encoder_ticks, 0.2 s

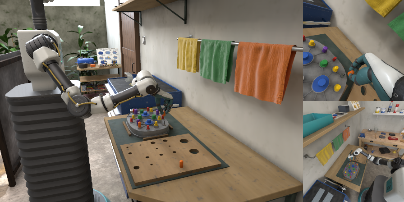R joints 27 30 82 -136 72 157, 564 -276 126, 6 3 -100, 94 32 7, 6, tips 15 36 124, 23 57 125, 6 57 125, -10 43 56, -22 42 51. Torso joints 448. Base. Camera 234 -1315 535, 24 92 -31, 97 -25 -2
2354,2395,2983,506,2868,3838,6,15,36,124,23,57,125,6,57,125,-10,43,56,-22,42,51,448,0,0,2048

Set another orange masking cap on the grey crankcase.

2358,2381,2983,491,2871,3838,0,15,44,122,23,53,124,6,53,123,-10,42,56,-22,42,51,448,0,0,2048
